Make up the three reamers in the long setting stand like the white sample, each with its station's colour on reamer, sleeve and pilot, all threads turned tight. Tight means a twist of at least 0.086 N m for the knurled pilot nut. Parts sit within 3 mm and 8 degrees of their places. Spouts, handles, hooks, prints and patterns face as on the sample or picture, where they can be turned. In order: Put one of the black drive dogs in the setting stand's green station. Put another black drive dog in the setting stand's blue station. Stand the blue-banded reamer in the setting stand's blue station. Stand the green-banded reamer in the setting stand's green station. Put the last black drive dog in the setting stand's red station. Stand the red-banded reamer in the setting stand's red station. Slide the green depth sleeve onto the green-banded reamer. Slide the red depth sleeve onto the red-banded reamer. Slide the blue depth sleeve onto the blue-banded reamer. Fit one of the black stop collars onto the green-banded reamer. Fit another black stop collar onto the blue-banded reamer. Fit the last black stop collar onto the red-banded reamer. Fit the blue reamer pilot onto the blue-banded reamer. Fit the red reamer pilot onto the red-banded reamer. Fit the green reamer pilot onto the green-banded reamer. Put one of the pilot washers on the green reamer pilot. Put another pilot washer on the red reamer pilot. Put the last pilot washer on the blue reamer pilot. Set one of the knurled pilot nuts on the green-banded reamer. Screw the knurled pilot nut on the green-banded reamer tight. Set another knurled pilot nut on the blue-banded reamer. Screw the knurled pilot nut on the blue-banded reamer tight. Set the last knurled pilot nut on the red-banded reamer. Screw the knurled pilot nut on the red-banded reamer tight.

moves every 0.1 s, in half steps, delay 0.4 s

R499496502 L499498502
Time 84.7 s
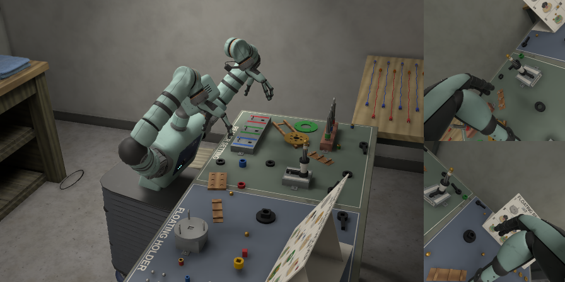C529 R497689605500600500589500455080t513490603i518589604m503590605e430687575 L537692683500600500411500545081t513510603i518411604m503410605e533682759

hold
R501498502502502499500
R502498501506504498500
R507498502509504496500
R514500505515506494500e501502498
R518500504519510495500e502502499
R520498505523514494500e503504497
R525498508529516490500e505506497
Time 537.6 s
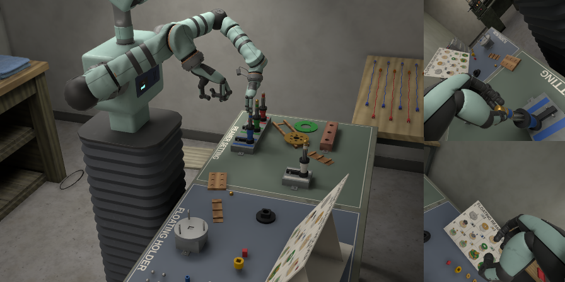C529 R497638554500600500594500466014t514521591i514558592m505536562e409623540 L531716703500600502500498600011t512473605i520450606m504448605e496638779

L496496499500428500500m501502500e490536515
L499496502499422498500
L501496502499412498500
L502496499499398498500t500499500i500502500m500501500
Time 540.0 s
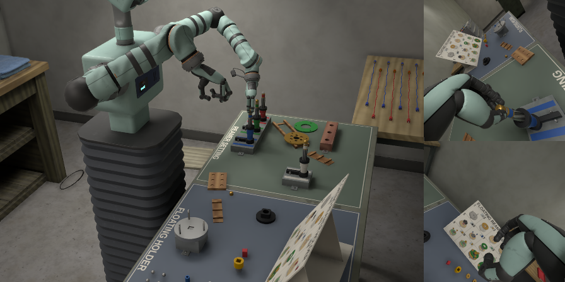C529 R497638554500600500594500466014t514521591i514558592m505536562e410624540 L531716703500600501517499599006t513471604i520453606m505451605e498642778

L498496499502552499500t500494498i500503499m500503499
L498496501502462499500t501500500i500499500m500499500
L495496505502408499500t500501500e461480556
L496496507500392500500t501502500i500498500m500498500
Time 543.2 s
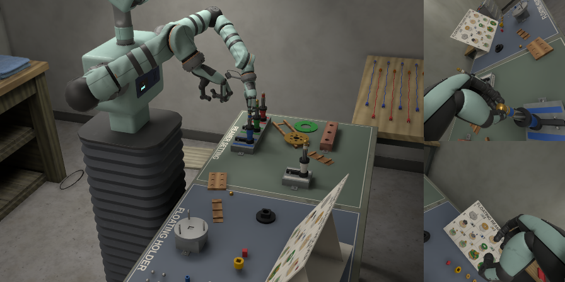C529 R497639554500600500594500466014t514521591i514558592m505536562e410624540 L531716703500600501485499599006t512470604i521451606m505453605e494641781

L499496496500610500500
L498494499502606499500
L498494501502570499500
L498496501502526499500e516494475
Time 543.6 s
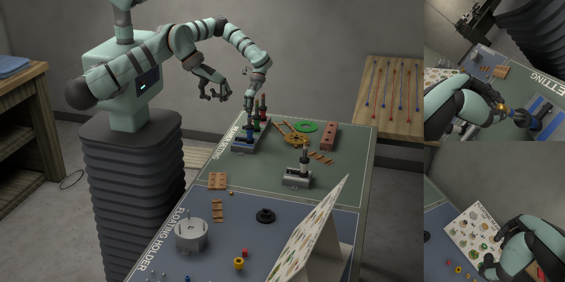C529 R497638554500600500594500466014t514521591i514558592m505536562e410623540 L531716703500600499561500580006t512470604i521451606m505453605e503650772

Lt502491497i498508497m500503498
hold
hold
Li498507498
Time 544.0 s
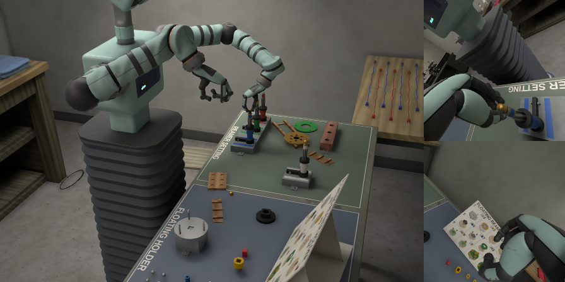C529 R497639553500600500594500466014t514521591i514558592m505536562e409623540 L531716702499600499592501539006t512470604i521451606m505453605e509652763

L498496501499496498500t501492498i498506498m500502499
L498496501499458498500t500497499i499502499m500501499
L496496501500414500500t500501500i500500499m500499500
L497496503500394500500i500499500m500499500
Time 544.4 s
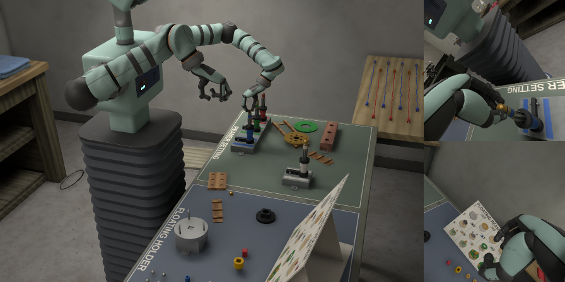C529 R497638554500600500594500466014t514521591i514558592m505536562e409624540 L531716703500600500592500539006t512471604i521451606m506453605e510652762

L497496505500390500500t501502500i500498500m500498500
L497496505500388500500t501502500i500497500m500498500
L499498502500388500500t501505500i500495500m500494500e459456540
L500498500498400499500t501504500m500494500
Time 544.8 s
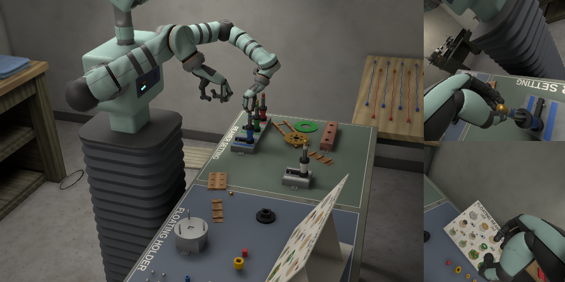C529 R497639553500600500594500466014t514521591i514558592m505536562e409624540 L531716702500600500568500573009t511472605i521450605m506452605e506651769

L498496499498416499500t501502500
L495498497498424501500m500498500
L495496497498424501500i499500500
L496496499499422498500e490540511
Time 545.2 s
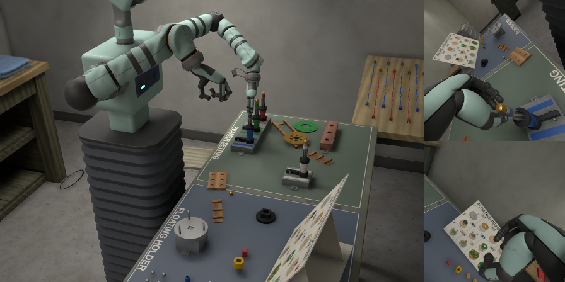C529 R497638554500600500594500466014t514521591i514558592m505536562e409623540 L531716703500600501484499599018t512476605i521446605m506446605e494641781

L499496502499416498500
L501498504499404498500
L502494499499392498500t500496500i500505500m500504500
L499496498499388498500t500495500i500506500m500505500
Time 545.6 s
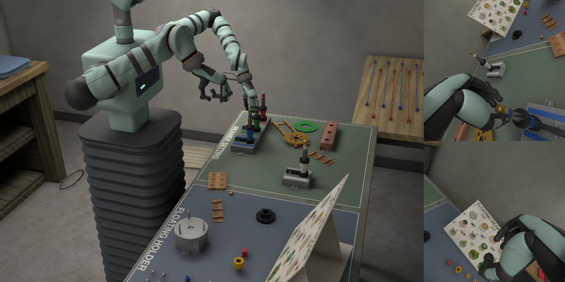C529 R497639554500600500594500466014t514521591i514558592m505536562e410623540 L530716702499600501433499574020t513477605i520445606m506444605e491643784

L499496498501402498500t500495500i500506500
L499496498502446499500t500495500i500506500m500505500
L496498501502496499500t500500499i500501500m500505500
L495500503502552501500m500503500
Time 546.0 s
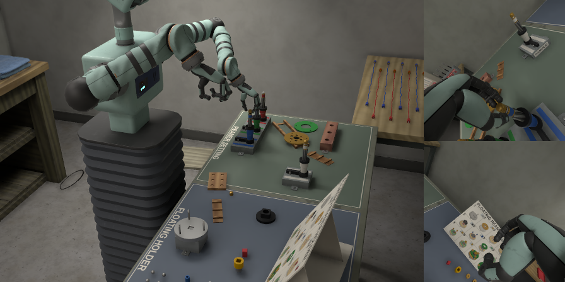C529 R497638554500600500594500466014t514521591i514558592m505536562e410624540 L530716703499600499401499516016t513475605i520447606m506446605e495651780

L495500505501594502500t501494498i499504498m499501499
L497498505500610500500t501488497i499507498m499502498
L499498502500610500500t501484495i499509497m499504497
L500496500498598501500t500486496e478444518
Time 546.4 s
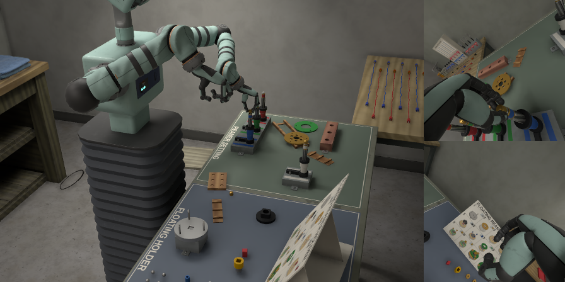C529 R497639553500600500594500466014t514521591i514558592m505536562e410624540 L531716702500600500400500499010t513474604i520451606m506451606e500656776

L502496499498588501500i498508497m500505498
L502496499498582501500t500488496
L502496501498580499500
L501496502498580499500
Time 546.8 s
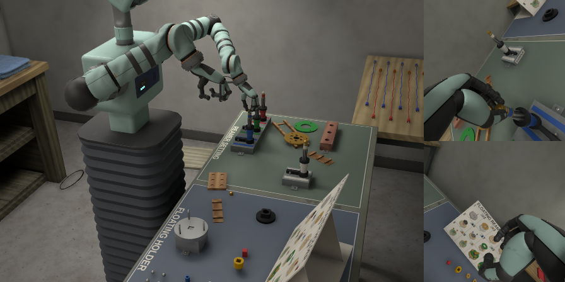C529 R497638554500600500594500466014t514521591i514558592m505536562e410624540 L530716703499600501428499570006t513470604i521452606m505451605e491645784

L501496502498588501500
L498496501498602501500
L499494498498610501500
L499496498500610500500
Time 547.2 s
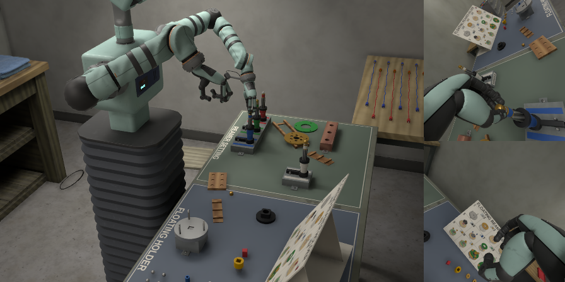C529 R497639553500600500594500466014t514521591i514558592m505536562e409623540 L531716703500600501482499598006t513470604i520452605m505450605e493642782

L499496498500612500500
L498494499500610500500t500490496i498507497
L498494499502544499500t500495499i499503499m500503499
L498496499504454499500t500501500i500499500m500499500
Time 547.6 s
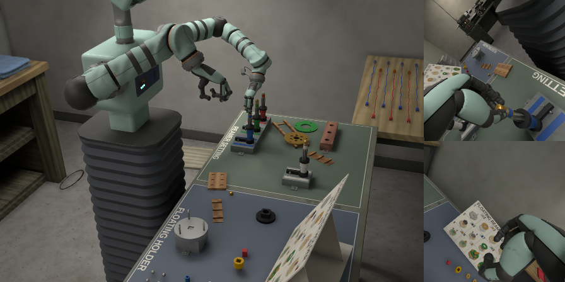C529 R497638554500600500594500466014t514521591i514558592m505536562e409623540 L531716703500600500557500582006t513470604i520452605m505450605e502651773

L495496503502404499500
L496496507500390500500t501501500i500498500m500498500e452470562
L500496506500388500500t501501500i500498500m500498500
L501498502500388500500t501503500i500496500m500496500
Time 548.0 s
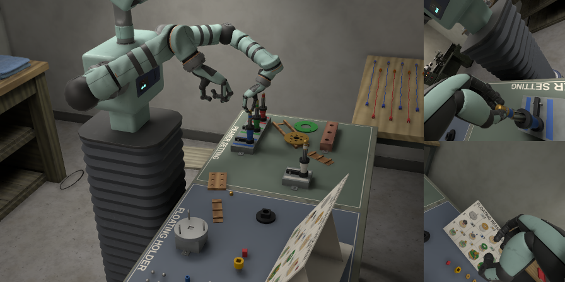C529 R497639553500600500594500466014t514521591i514558592m505536562e409623540 L531716702500600500578500563008t512471604i520452605m505450605e505653769

L502498499499398498500t500504500i500496500m500496500
L499496498499410498500t500503500i500495500m500498500
L495496497498418501500i500497500
L495496497498422501500
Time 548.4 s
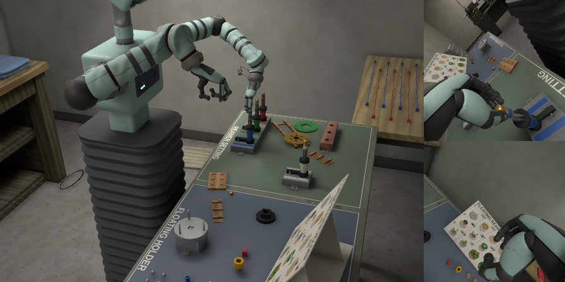C529 R497638554500600500594500466014t514521591i514558592m505536562e409623540 L530716703500600501506499600012t513473604i520449606m505447605e495646780

L496498499498420499500e492538510
L498496501499414498500t500501500
L501496502499402498500
L502496501499392498500t500496500i500505500m500504500
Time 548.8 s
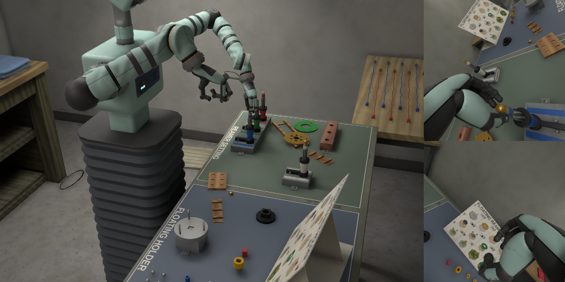C529 R497639553500600500594500466014t514521591i514558592m505536562e410623540 L530716703499600501445498584018t513476604i520445606m505445605e491642783

L502496499501388498500i500506500m500505500
L499496498501402498500i500506500m500505500
L499496498501446498500t500496500i500506500m500505500
L498498501502496499500t500496500i500507500m500505500
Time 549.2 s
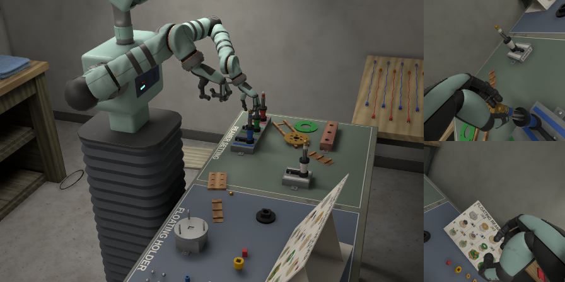C529 R497638554500600500594500466014t514521591i514558592m505536562e410624540 L530716703499600499404499527018t513476604i520445606m505445605e495653781

L497500505502552501500t500501500i500503500m500506500
L495500505502592499500t500495498i499503498m500502498
L495498505500610500500t501489496i498504497m500503497
L497498503500610500500t501483494i498506497m500503497
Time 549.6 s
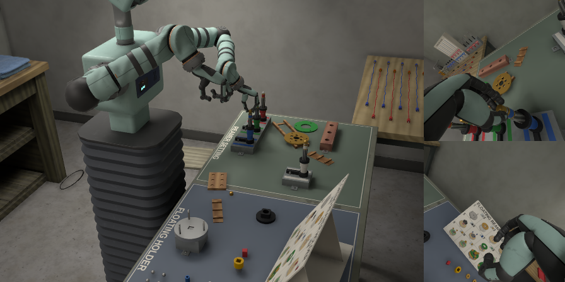C529 R497639553500600500594500466014t514521591i514558592m505536562e410624540 L531716702500600499401500485008t513472605i521452606m505451606e501659773

L501498502498600501500t501485495i498507497
L502496499498590501500i498508497
L502496499498586501500t500488496
L502496501498586501500
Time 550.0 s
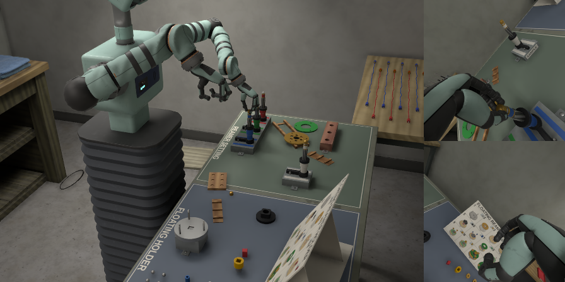C529 R497638554501600500594499466014t514521591i514558592m505536562e410624540 L530716703500600501417499556007t514471604i520452606m505453604e491650784

L502494501498586499500e517524485
L500494500498596499500
L498496501498606501500
L498496499498610501500
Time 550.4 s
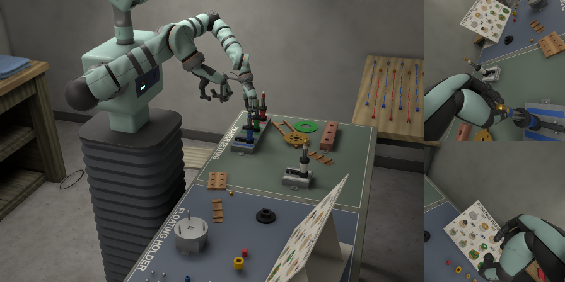C529 R497639554500600500594500466014t514521591i514558592m505536562e410624540 L530717703499600501470499595006t513471604i520451606m505453605e491644784

L499494498500612500500
L499494498502612499500
L498494499502604499500
L498494499502564499500
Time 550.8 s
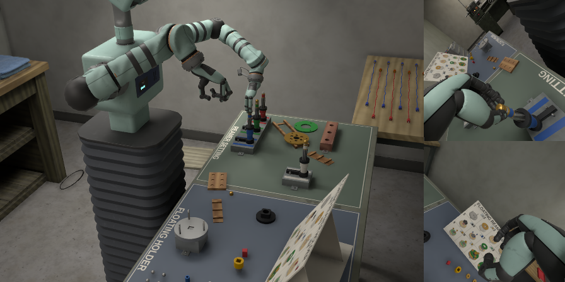C529 R497638554500600500594500466014t514521591i514558592m505536562e410624540 L530717703500600499545501590006t513471604i520452606m505452605e499654777

L498496501502522499500
Lt500490497m500503499
L497494503t499492498i499507498m500502499
hold
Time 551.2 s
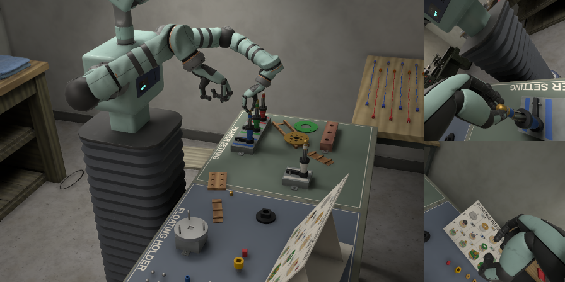C529 R497639553500600500594500466014t514521591i514558592m505536562e409624540 L531716702500600499591501540006t513471604i520451606m505452605e508658764

hold
L500496500500454500500t500496499i499503499m500501500e483490529
L498496501500408500500t501500500i499500500m500501500
L497496503499392498500t501501500i500498500m500499500
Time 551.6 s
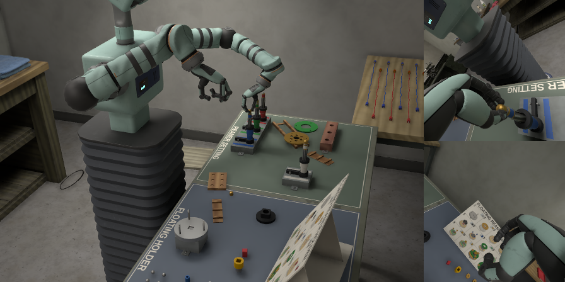C529 R497638554500600500594500466014t514521591i514558592m505536562e409624540 L531716703500600500592500539007t512471604i521452606m505452605e508658764

L495496503499388498500t502501500i500497500
L497496503500388500500t501502500i500497500m500498500
L499498502500390500500t501502500i500497500m500497500
L500498500499398498500t500504500i500495500m500494500
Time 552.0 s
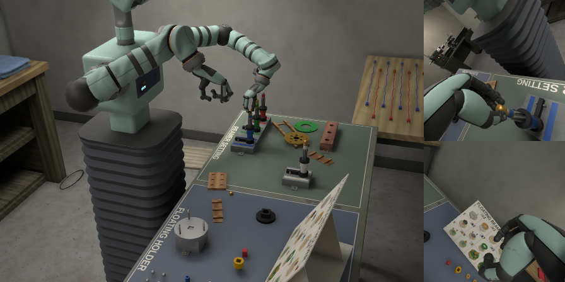C529 R497639553500600500594500466014t514521591i514558592m505536562e409624540 L531716702500600500559500581009t512473605i521451606m505451606e501655774

L498498499498408499500t500502500m500496500
L495496497498414501500i499497500
Re500498500 L495496497498416501500e490518509
L498496501498414499500e493548504
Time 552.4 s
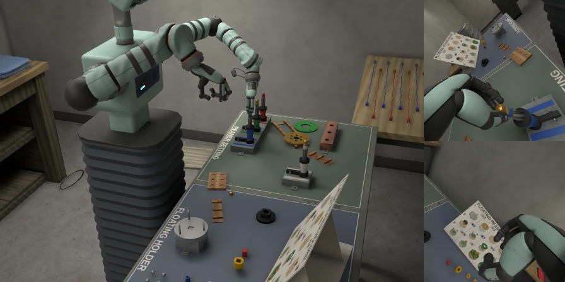C529 R497638554500600500594500466014t514521591i514558592m505536562e410624540 L531716703500600502482498598015t513475605i521447606m505447605e492647783

L499498502499404498500
L501498502499394498500t500497500i500503500m500502500
L502496499499390498500t500494500i500507500m500505500
L500496500501392498500m500505500
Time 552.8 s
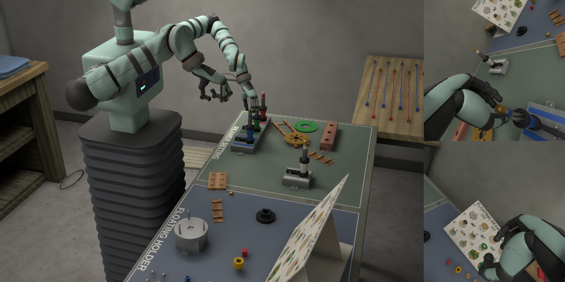C529 R497639554500600500594500466014t514521591i514558592m505536562e410623540 L530716702499600500427499568019t512476605i520445606m505445605e490650785

L500496500503426497500t500495500i500507500m500506500
L499496498504474499500t500499500i500503500m500506500
L496498501502532501500i500502499m500506500
L495500505500580500500t501493498i499505498m500502498
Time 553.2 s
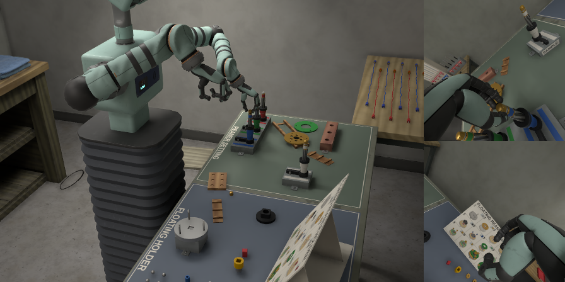C529 R497639554500600500594500466014t514521591i514558592m505536562e410624540 L531716703500600499400499494011t512472605i520449606m505449606e497663776

L496500507500604500500t502487496i499507498m500502498
L495498505500612500500t501482494i498509497m500503497
L499498502498608501500t501484495
L502498499498600501500
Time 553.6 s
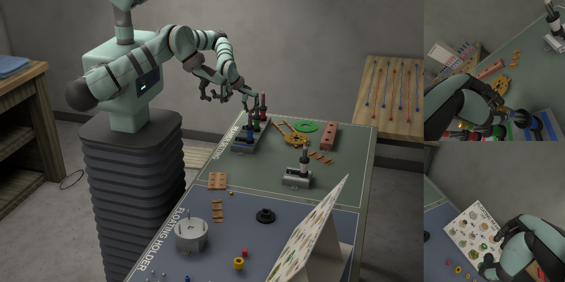C529 R497639553500600500594500466014t514521591i514558592m505536562e409623540 L531716702500600500401500510008t513473605i520451606m505454606e495662779

L504496499498594501500
L502496499498590501500
L502496501498590499500
L500496500498598499500
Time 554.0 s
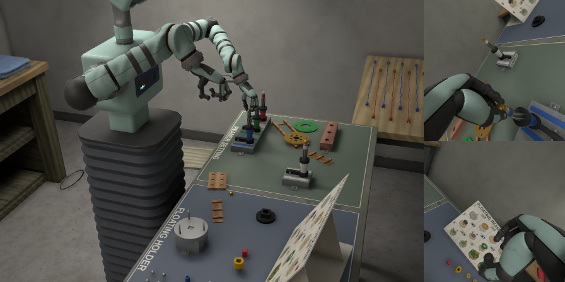C529 R497638554500600500594500466014t514521591i514558592m505536562e410623540 L530717703499600501431499572006t512470605i520451606m505453605e489652785

L498496501498606501500
L498496501498610501500
L498496499498612501500
L497496497500612500500
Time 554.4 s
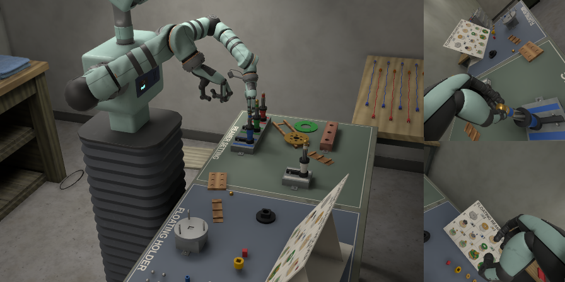C529 R497639554500600500594500466014t514521591i514558592m505536562e410624540 L531717703500600501493499600006t512470605i520451606m505452605e491649784

L499496498502600499500t501489496i499508497m500504498
L500496500502526499500t500496499i499503499m500502499e519494476
L496496501502442499500t500501500i500499500m500499500
L495496505502400499500t500501500i499498500
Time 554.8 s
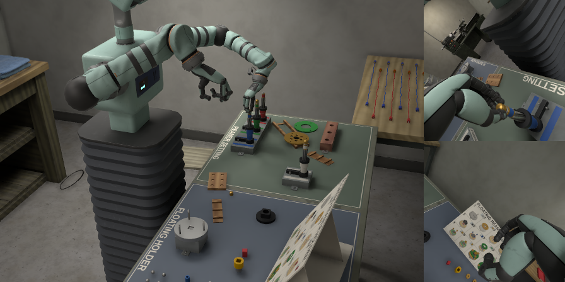C529 R497638554500600500594500466014t514521591i514558592m505536562e410623540 L530717703500600499569501573006t512470605i520451606m505452605e501658774

L497496505500390500500t501501500i500498500m500498500
L499496504500388500500t501502500i500498500m500498500
L501498502499388498500t501505500i500494500m500495500
L499498498499396498500m500494500
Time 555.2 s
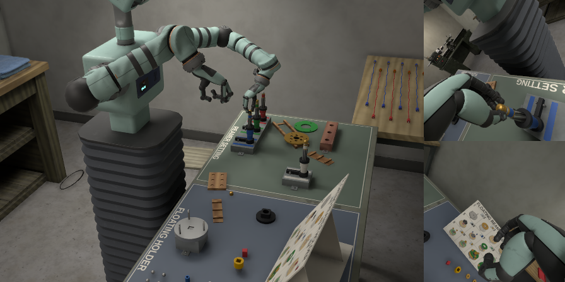C529 R497639553500600500594500466014t514521591i514558592m505536562e409624540 L531716702500600501560500580009t511472605i520450606m505451605e501657774

L497496497498406501500t501503500i500497499
L497496497498410501500
Re500498500 L496496499498412499500m500499500e488520509
L498496501499410498500m500501500
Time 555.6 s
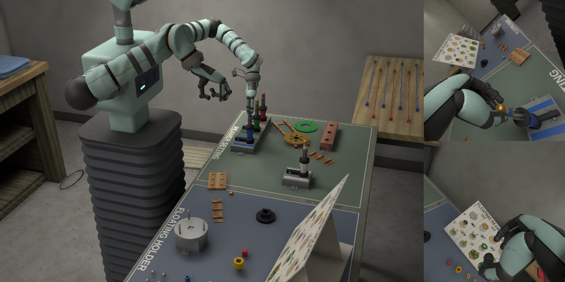C529 R497638554500600500594500466014t514521591i514558592m505536562e410624540 L531717703500600501483499599018t512476605i520445606m505447605e492649783

L501496502499402498500m500501500
L501498502499392498500t500496500i500502500m500502500
L500498500499388498500t500494500i500505500m500505500
L501496498501394498500t500494500
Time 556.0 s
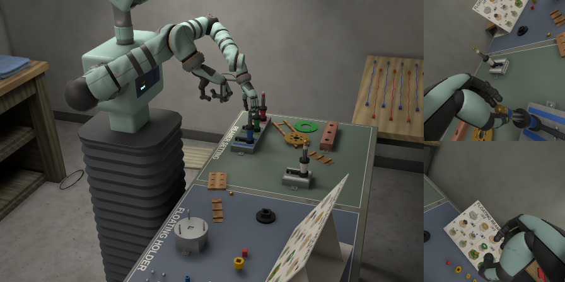C529 R497638554500600500594500466014t514521591i514558592m505536562e410623540 L530716703499600501426499567020t513477605i520444605m505444605e489651785

L499496498503432497500t500494500i500505500m500505500
L498496501504480499500t500494500i500505500m500505500
L497498503502536501500t500499499i500505500m500501500
L495498505500584500500t500494498i499502499m500502499
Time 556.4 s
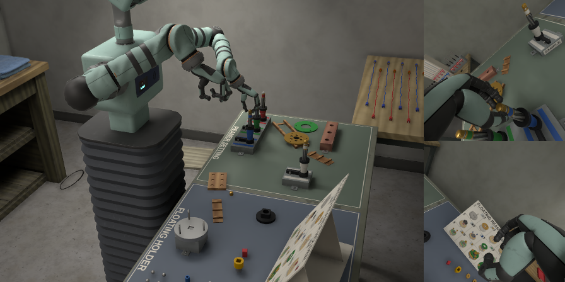C529 R497639554500600500594500466014t514521591i514558592m505536562e410623540 L531716703500600499400499493012t513472605i520448605m505448605e498664776

L495498505500608500500t501489496i498504498m500504498
L497498503500612500500t501484494i498505497m500506497
L501498502498606501500
L502498499498598501500t500486495
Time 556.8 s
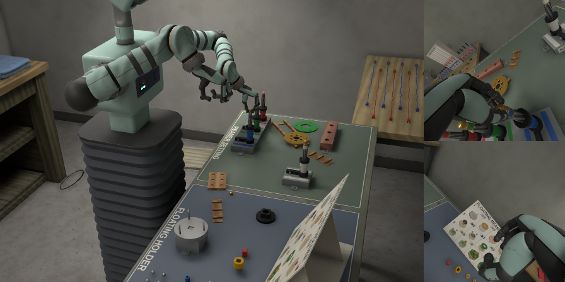C529 R497639553500600500594500466014t514521591i514558592m505536562e409623540 L531716702500600500401500512008t513471605i521451606m505450606e495662779

L504496499498594501500i499506498m499507496
L502496501498592501500
L502496501498594499500
L500494500498602501500
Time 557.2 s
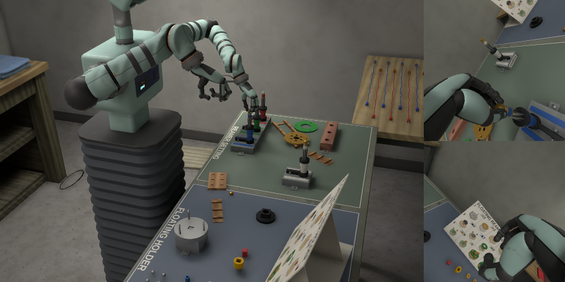C529 R497638554500600500594500466014t514521591i514558592m505536562e410623540 L530717703500600501439499579006t514469604i520450605m506450605e489650785

L498494499498608501500
L498494499498610501500
L499496498498612501500
L499496496500612500500
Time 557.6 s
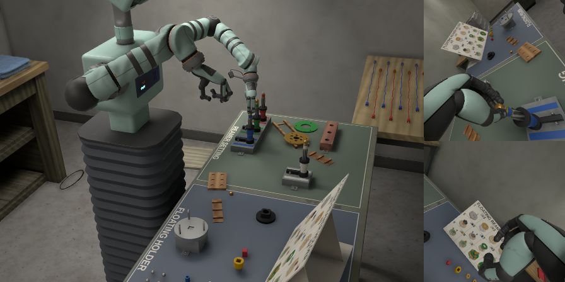C529 R497639554500600500594500466014t514521591i514558592m505536562e410623540 L531717703500600501496499600006t514469604i520450605m505450605e491650784

L497494497500602500500
L498494499500562500500t499488496m500507498
hold
Lt498490496m501506498
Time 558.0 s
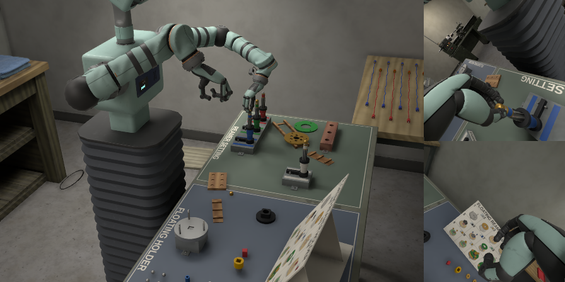C529 R497639554500600500594500466014t514521591i514558592m505536562e409623540 L531717703500600500578500562006t514469604i520450605m504450605e504660769

Lt498492497i499504499m501505498
hold
hold
L499496498500494500500m500504498
